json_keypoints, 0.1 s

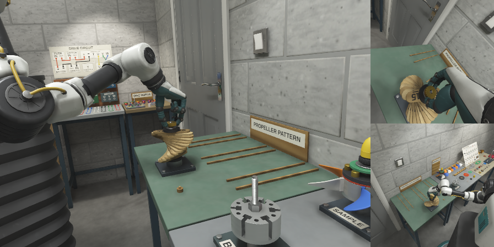R 399 -338 154, 0 1 -100, 100 -9 0, 27, tips 15 25 124, 24 67 126, 6 67 126, -10 40 60, -21 40 54. Base. Camera -148 -867 322, 74 63 -22, 64 -77 -7
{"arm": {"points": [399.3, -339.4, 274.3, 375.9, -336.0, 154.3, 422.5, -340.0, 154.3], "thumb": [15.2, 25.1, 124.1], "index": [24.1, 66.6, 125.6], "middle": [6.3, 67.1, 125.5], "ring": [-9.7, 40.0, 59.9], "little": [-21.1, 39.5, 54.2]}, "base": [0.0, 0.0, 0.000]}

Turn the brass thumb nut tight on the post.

{"arm": {"points": [399.7, -338.6, 274.6, 386.3, -329.1, 154.6, 412.7, -347.1, 154.5], "thumb": [16.5, 36.2, 121.4], "index": [23.0, 59.7, 123.8], "middle": [5.9, 58.2, 122.6], "ring": [-9.8, 40.6, 58.1], "little": [-20.9, 40.0, 53.2]}, "base": [-0.3, 0.0, 0.000]}
